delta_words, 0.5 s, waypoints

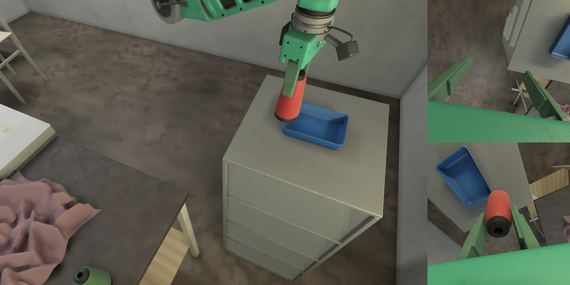R 160 363 427, -1 100 0, -60 0 -80, 43. L 278 350 747, 0 100 0, -42 0 -91, 104. Camera 728, -3 79 61, 100 3 0

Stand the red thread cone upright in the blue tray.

R right 84 down 21 away 34 ccw 12 close 9 L tipaway 0
